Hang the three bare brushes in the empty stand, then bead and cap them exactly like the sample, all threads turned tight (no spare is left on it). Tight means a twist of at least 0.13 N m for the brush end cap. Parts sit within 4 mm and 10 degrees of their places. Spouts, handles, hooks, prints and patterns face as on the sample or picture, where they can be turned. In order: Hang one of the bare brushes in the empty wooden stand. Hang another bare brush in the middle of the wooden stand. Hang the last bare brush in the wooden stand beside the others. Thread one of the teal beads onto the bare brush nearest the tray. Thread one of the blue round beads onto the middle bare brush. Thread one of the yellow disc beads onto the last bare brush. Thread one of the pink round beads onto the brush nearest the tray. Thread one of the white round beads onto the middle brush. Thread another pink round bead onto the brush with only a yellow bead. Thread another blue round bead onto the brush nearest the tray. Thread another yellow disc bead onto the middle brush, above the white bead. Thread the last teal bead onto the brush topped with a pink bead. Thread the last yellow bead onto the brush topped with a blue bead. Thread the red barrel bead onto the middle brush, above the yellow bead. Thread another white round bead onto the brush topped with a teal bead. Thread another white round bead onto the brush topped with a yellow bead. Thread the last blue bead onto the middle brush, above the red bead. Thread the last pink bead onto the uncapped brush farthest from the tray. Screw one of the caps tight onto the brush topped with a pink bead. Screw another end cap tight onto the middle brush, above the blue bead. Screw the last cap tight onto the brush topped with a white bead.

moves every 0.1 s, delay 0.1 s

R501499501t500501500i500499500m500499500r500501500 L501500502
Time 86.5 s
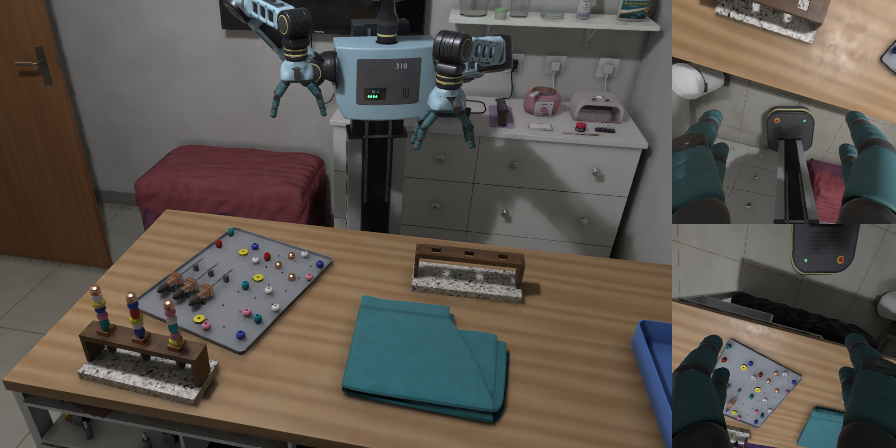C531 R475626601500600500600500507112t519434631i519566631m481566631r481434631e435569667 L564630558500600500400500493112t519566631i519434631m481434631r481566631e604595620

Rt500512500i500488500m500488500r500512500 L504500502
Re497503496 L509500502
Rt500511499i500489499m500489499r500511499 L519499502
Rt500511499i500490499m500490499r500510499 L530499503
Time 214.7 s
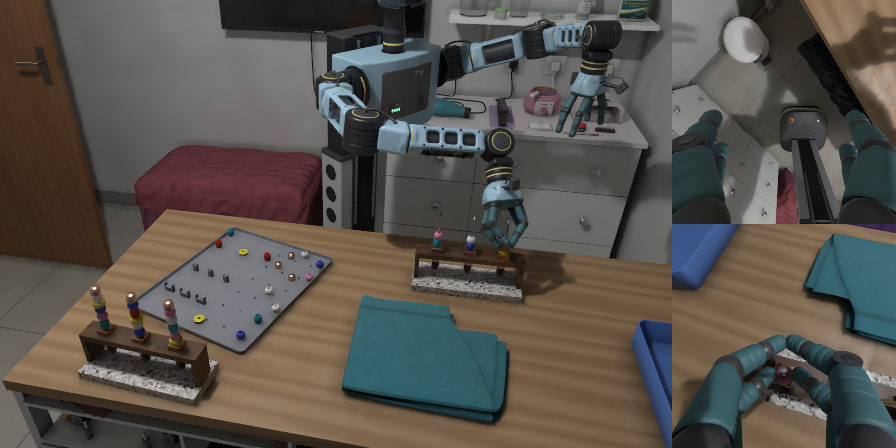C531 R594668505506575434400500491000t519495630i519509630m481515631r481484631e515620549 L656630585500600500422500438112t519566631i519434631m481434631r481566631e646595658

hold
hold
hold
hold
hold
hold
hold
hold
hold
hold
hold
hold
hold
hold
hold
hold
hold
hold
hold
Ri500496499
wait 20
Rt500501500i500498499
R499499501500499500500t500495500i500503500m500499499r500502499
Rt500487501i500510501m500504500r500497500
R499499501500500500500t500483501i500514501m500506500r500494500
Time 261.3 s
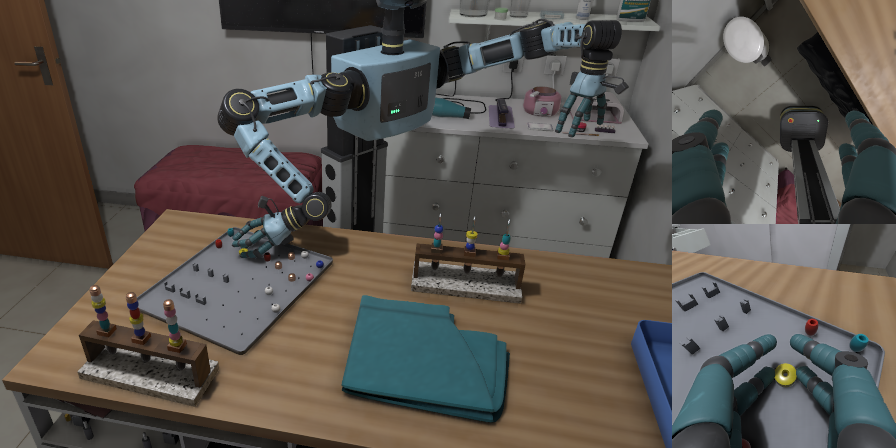C531 R439695543412547492491500600010t519486631i519513631m481520632r481483631e438620579 L656630585500600500422500438112t519566631i519434631m481434631r481566631e645595658

Rt500505500i500494500
Rt500505500i500495500
Rt500502500i500499500r500501500
Rt500503498i500495497m500492497r500506498
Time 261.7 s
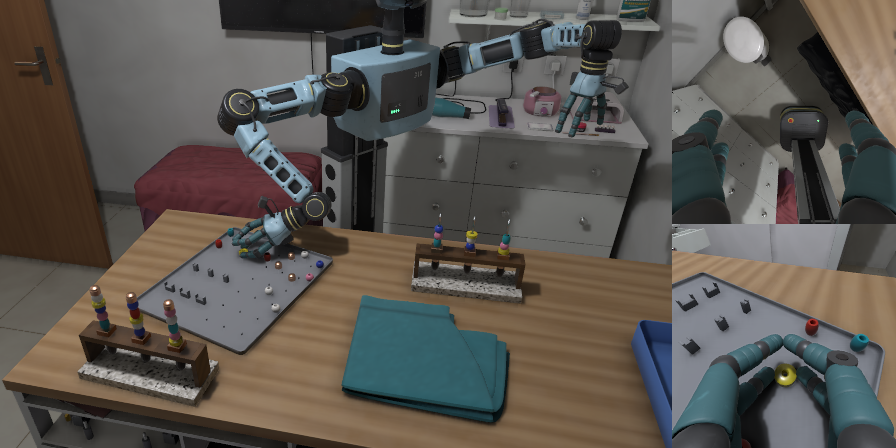C531 R439695543412547492491500600000t519493632i519507632m481520632r481483631e438620579 L656630585500600500422500438112t519566631i519434631m481434631r481566631e645595658

R500498500t500506496i500489494m500486495r500512496
R500492500t500509495i500484491m500481493r500517493
R502484499t500503499i500494497m500492498r500507498
R509475491501496498500t500501500i500498499m500496499r500504499
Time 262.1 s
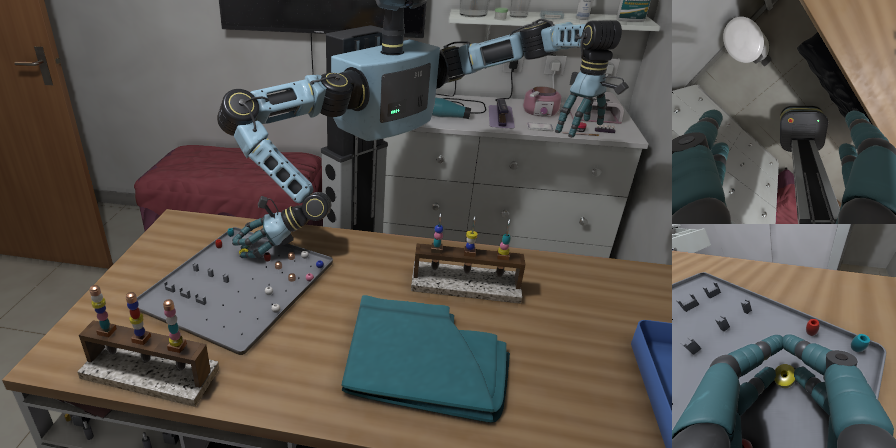C531 R439694542412547492491500600000t519494630i519505630m481517631r481484631e438619580 L656630584500600500422500438112t519566631i519434631m481434631r481566631e645595658

R518471479503492495500t500500499m500496499
R532470463504486492500t500501499
R544470450505481490500t500501499r500505498
R556470447505476490500
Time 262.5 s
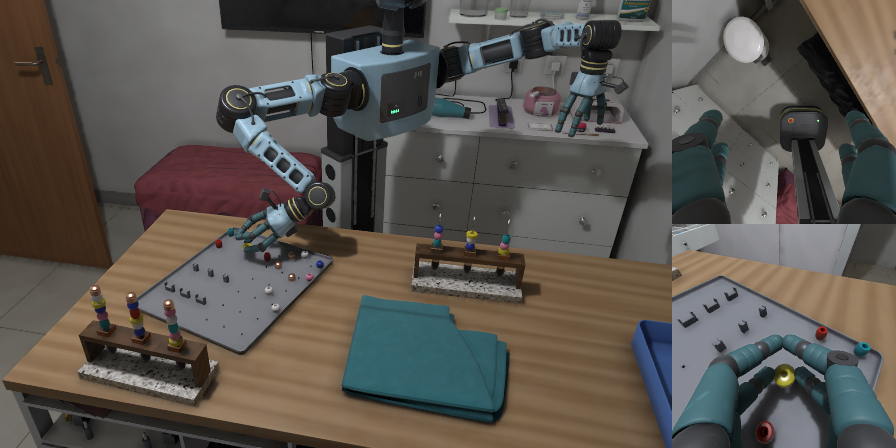C531 R445686535416552486482498598000t519492630i519506630m481518631r481483631e438619580 L656630585500600500422500438112t519566631i519434631m481434631r481566631e645595658

R564469451504474490500
R572467464503473491500
R578465475502472491500
R582464487500473493500
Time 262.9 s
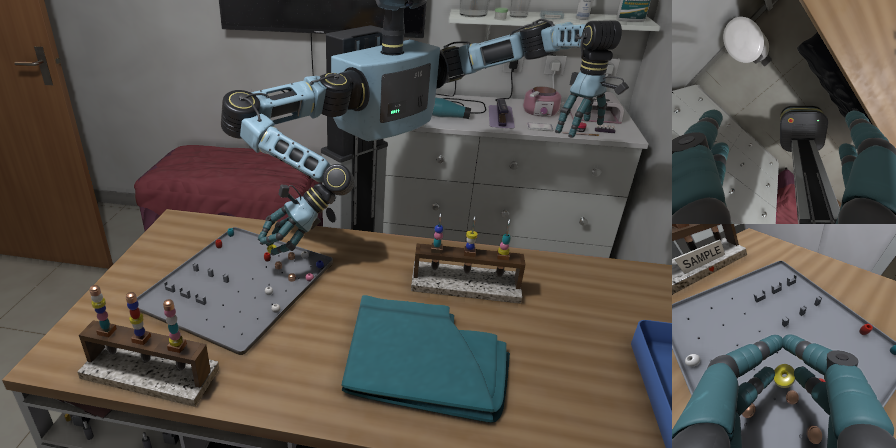C531 R462678521427561470459496591000t519492630i519506630m481518631r481483631e441620575 L656630584500600500422500438112t519566631i519434631m481434631r481566631e645595658

R584464495499473494500
R585465499498474496500t500502500i500496499
R585465501497474497500e537502465
R586465502496474498500e543497464 Le501504498
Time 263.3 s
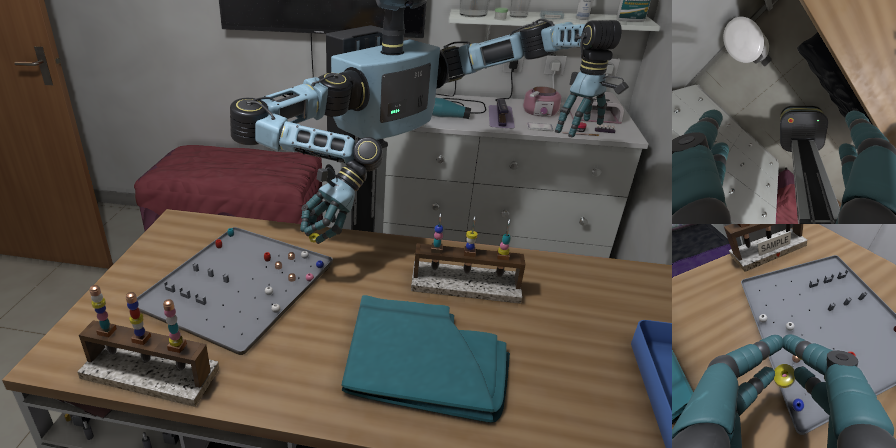C531 R492666517445566449432500573000t519492630i519505631m481518631r481483631e451622564 L656630584500600500422500438112t519566631i519434631m481434631r481566631e645594658

R586465502495474500500e548490465 Le501505498
R585465502493474501500i500497498e552485467
R585465502492474503500e555483470
R585466502491474504500e559476475
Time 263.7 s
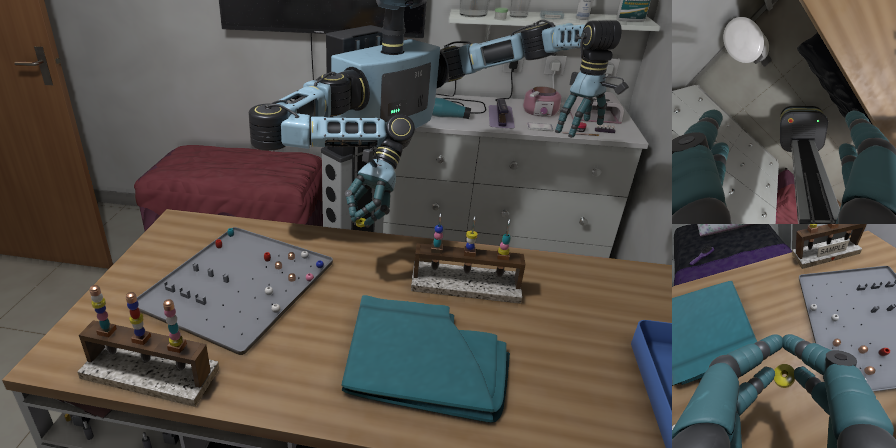C531 R516656516459564435417503555000t519492631i519505631m481518631r481483631e462620556 L656630584500600500422500438112t519566631i519434631m481434631r481566631e646595658

R584468502490474504500e559470481
R578476500489476505500t500502499e556463488
R568486497490479505500e551464494
R552496496491484505500e541471498
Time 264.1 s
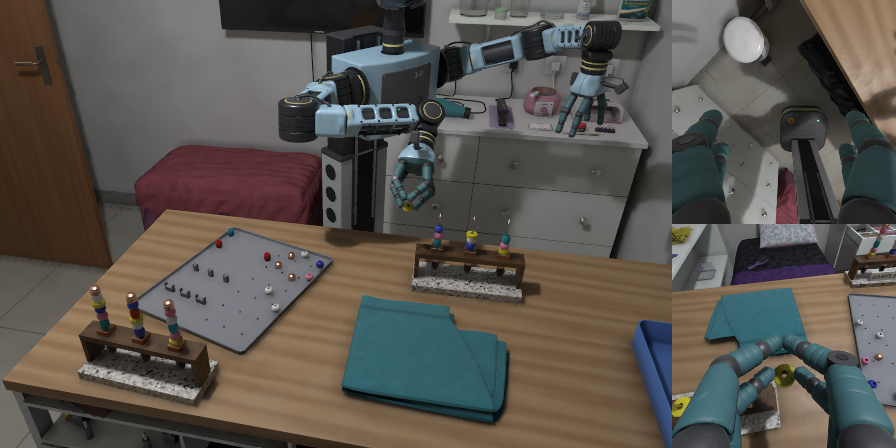C531 R545646516478554418404502527000t519492631i519506630m481518631r481483631e484608549 L656630584500600500422500438112t519566631i519434631m481434631r481566631e646596658

R536502495494488503500e527485499
R520504497496493502500e516494499
hold
R503502500499498500500
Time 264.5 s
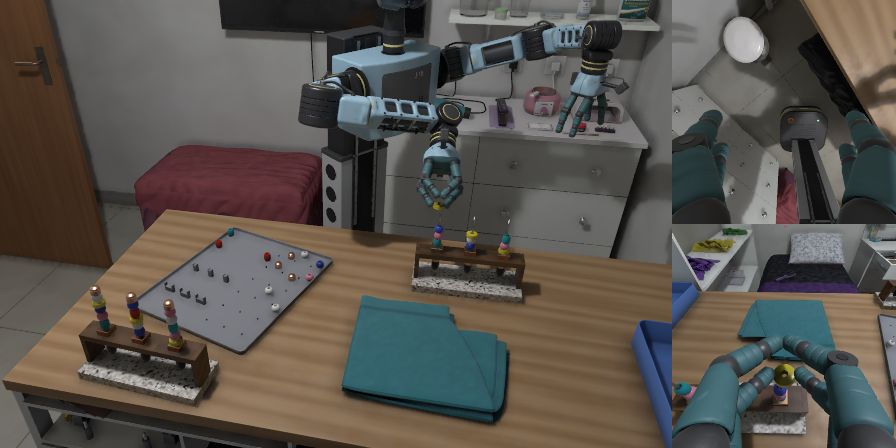C531 R557646514486547413401500515000t519493630i519506630m481518631r481483631e491604549 L656630585500600500422500438112t519566631i519434631m481434631r481566631e646595658

hold
hold
hold
hold
R499499501
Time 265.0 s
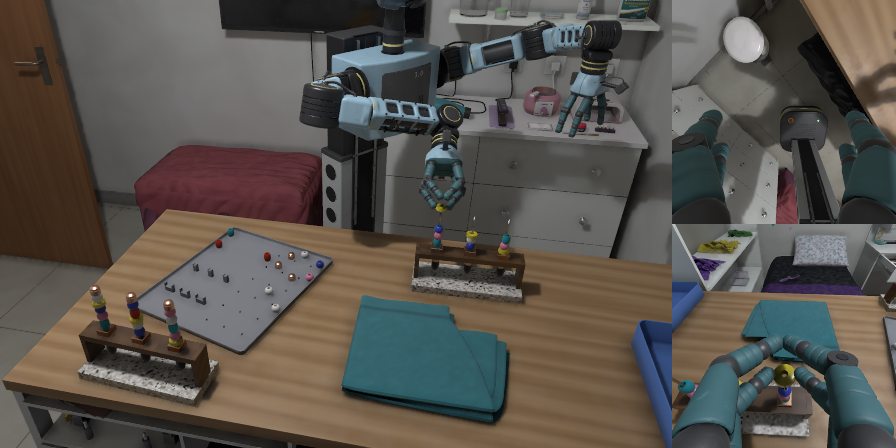C531 R558646514487547413401500514000t519493630i519506630m481518631r481483631e491605548 L656630585500600500422500438112t519566631i519434631m481434631r481566631e646595658

hold
R498499501
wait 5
R500502500
R500506500
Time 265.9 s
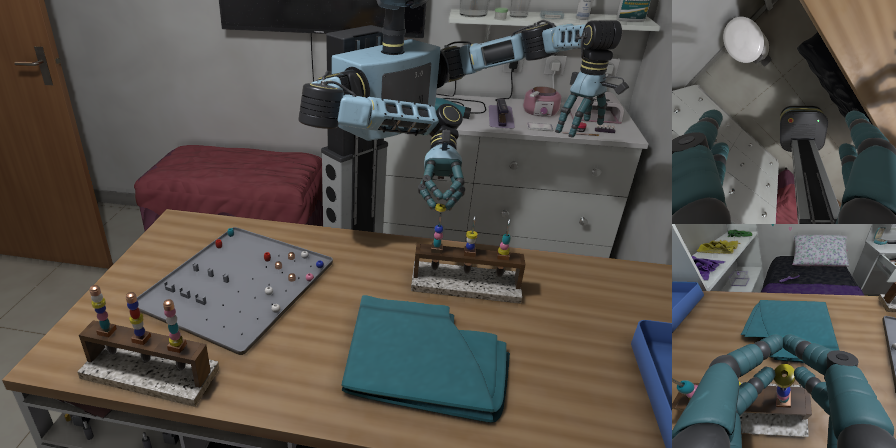C531 R557646514487547413401500514000t519493630i519506630m481518631r481483631e491605549 L656630585500600500422500438112t519566631i519434631m481434631r481566631e646595658

R500509500
R500512501
R500517501
R500521501
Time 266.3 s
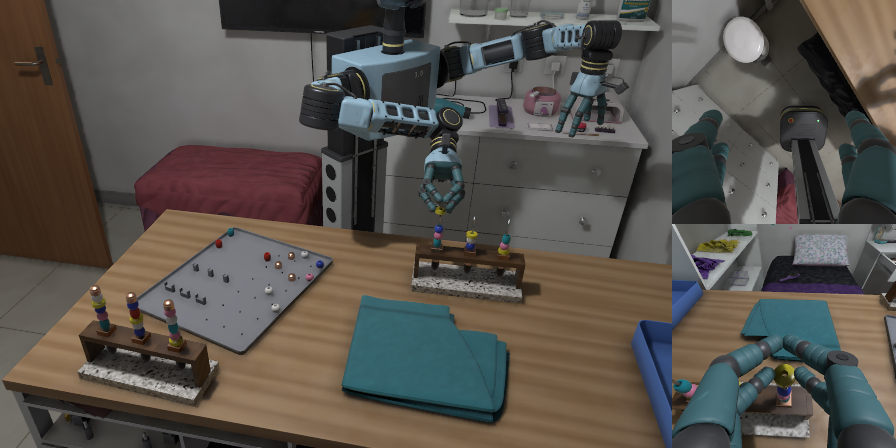C531 R557649514487547413401500514000t519493630i519506630m481518631r481483631e491605548 L656630585500600500422500438112t519566631i519434631m481434631r481566631e646595658

R499521501
R499517501
R499511502
hold
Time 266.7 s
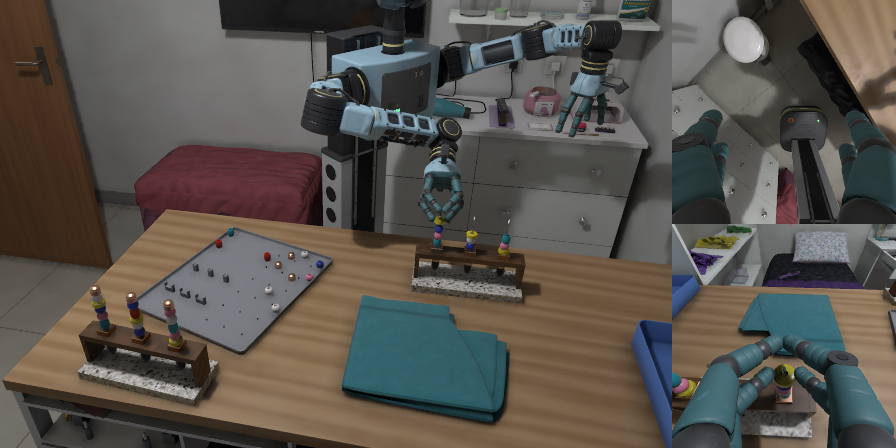C531 R557655514487547413401500514000t519493630i519506630m481518631r481483631e492608548 L656630585500600500422500438112t519566631i519434631m481434631r481566631e646595658

hold
R500500501
hold
hold
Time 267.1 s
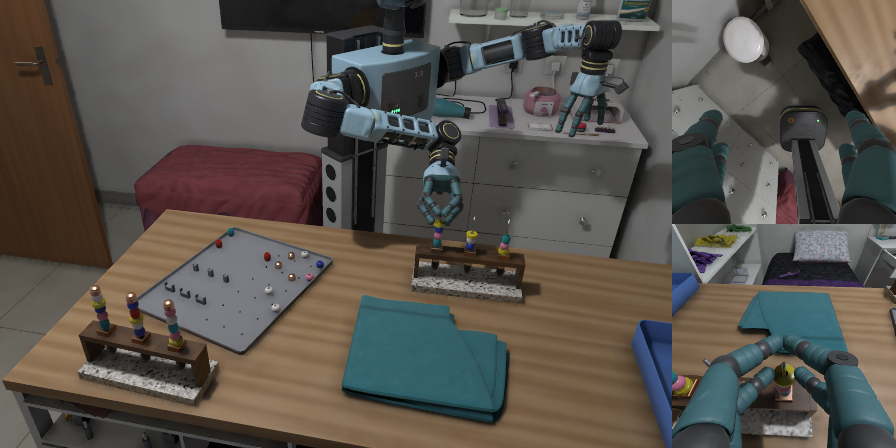C531 R557656514487547413401500514000t519493630i519506630m481518631r481483631e493609548 L656630585500600500422500438112t519566631i519434631m481434631r481566631e646595658

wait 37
Rt500499500i500499499m500497499r500504499
Rt500493500i500507500m500500499r500500499
Rt500487501i500514501m500503500r500496500
Rt500488500i500515501m500504500r500495500
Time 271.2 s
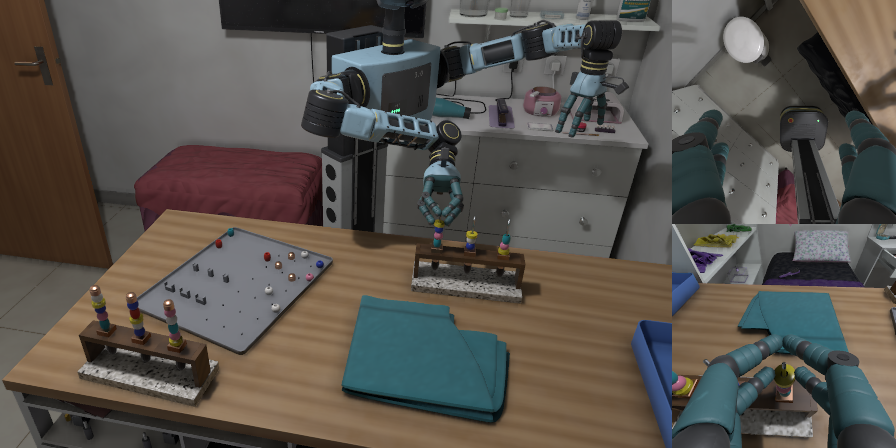C531 R558656514487547413401500514004t519488631i519509630m481519631r481482631e493609548 L656630585500600500422500438112t519566631i519434631m481434631r481566631e646595658

R499499502t500492500
R500498509r500498500
R501497517
R497496529501502498500e507493501
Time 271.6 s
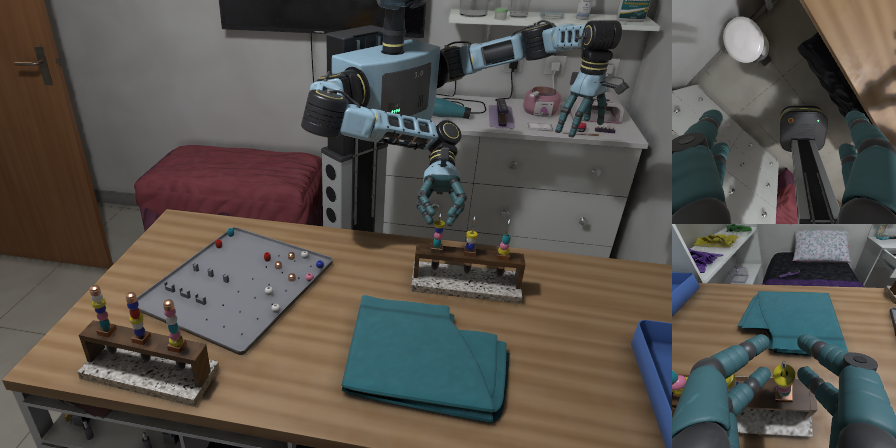C531 R558656514488547413401500514026t519478631i519521631m481522631r481478631e493609548 L656630585500600500422500438112t519566631i519434631m481434631r481566631e646595658

R488497534503506496500e502493501
R466503522508512491500
R443509503512519487500
R425515487514523485500
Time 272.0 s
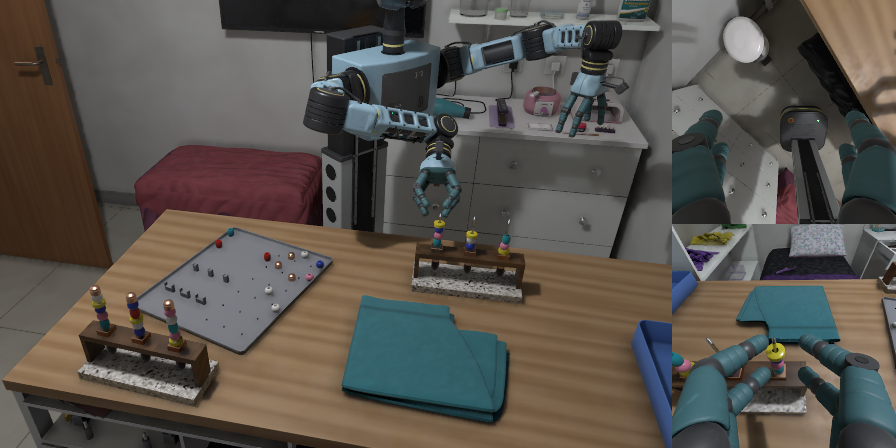C531 R553656523484551416402505521028t519478631i519522631m481522631r481478631e488608548 L656630585500600500422500438112t519566631i519434631m481434631r481566631e646596658

R415518480515526484500
R412520480515526485500
R411520484515527486500
R411520491514527488500
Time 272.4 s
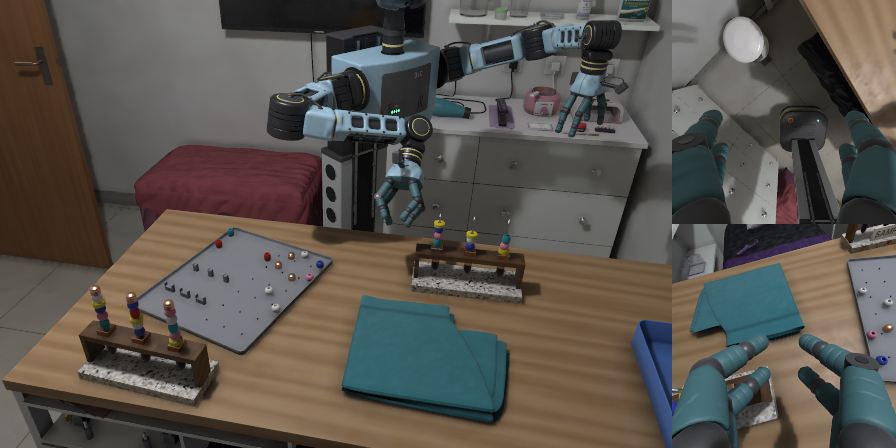C531 R527662517474568431413515547028t519478631i519522631m481522631r481478631e462615556 L656630584500600500422500438112t519566631i519434631m481434631r481566631e646596658

R411520498514527490500
R411521507513527492500
R412521515512528493500
R414520523511528495500e460524555
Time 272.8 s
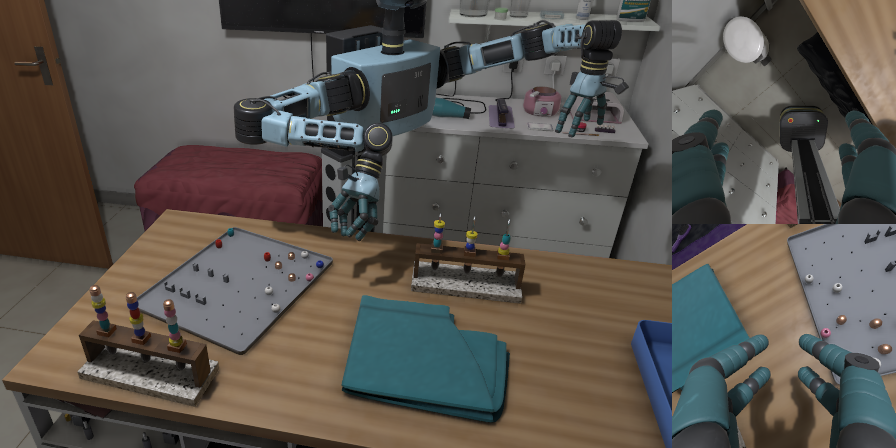C531 R503668516467579448429516569028t519478631i519522631m481522631r481478631e448621567 L656630585500600500422500438112t519566631i519434631m481434631r481566631e646596658

R416520529511528497500e467524555
R418521534510528499500
R420522537510528501500e478509551
R428526535509525502500e483497543
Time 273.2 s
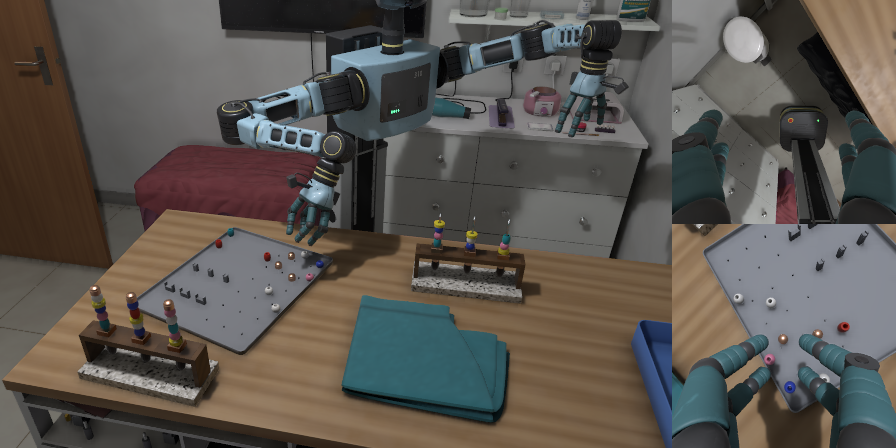C531 R476675524459586469454510588028t519478631i519522631m481522631r481478631e436628585 L656630585500600500422500438112t519566631i519434631m481434631r481566631e646596658

R439529530507522503500e488494533
R457529521504515503500e493495521
R474526513502509502500
R488518507
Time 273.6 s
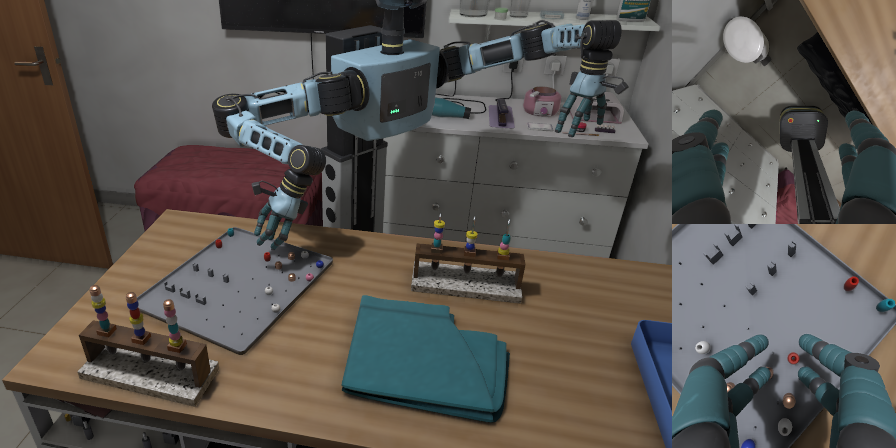C531 R454685534452587488478501598028t519478631i519522631m481522631r481478631e431628598 L656630585500600500422500438112t519566631i519434631m481434631r481566631e646596658

hold
hold
hold
hold
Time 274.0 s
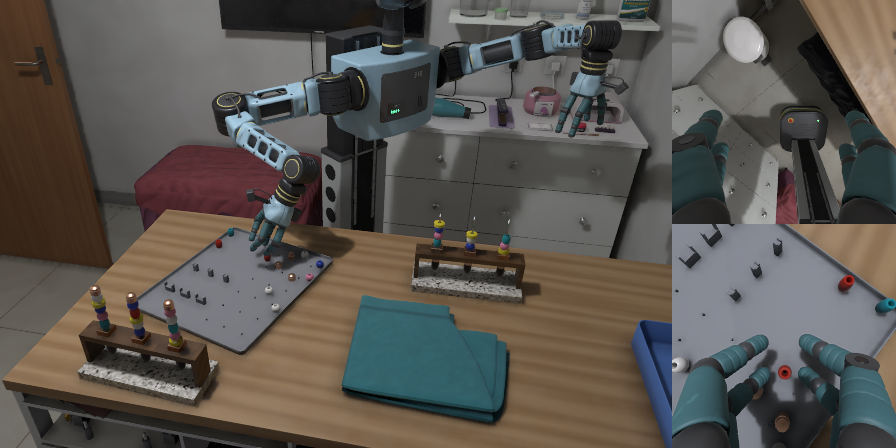C531 R452689535451587490480500598028t519478631i519522631m481522631r481478631e431627599 L656630584500600500422500438112t519566631i519434631m481434631r481566631e646596658

hold
hold
R501499501
hold
hold
R501499502
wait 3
R501506501i500499500m500499500r500501500
